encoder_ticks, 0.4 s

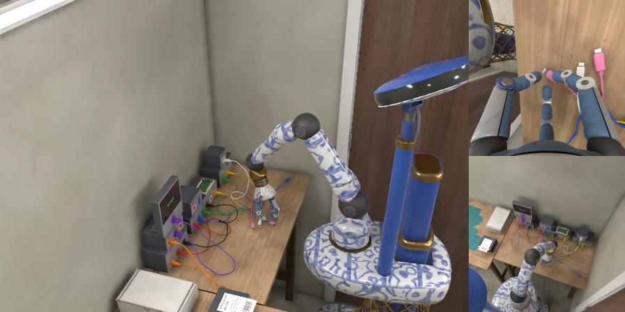R joints 17 30 -6 113 9 60 6, 377 -103 877, -31 21 -93, 76 -52 -38, 21, tips 0 -19 147, 16 10 147, -16 9 147. Torso joints 507. Base. Camera 140 1453 2189, 20 -82 -54, -98 -21 -4
2238,2384,1980,3329,2145,2732,2118,21,0,-19,147,16,10,147,-16,9,147,507,0,0,2048

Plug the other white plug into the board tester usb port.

2238,2404,1982,3334,2147,2706,2112,21,0,-19,147,16,9,147,-15,9,147,507,0,0,2048
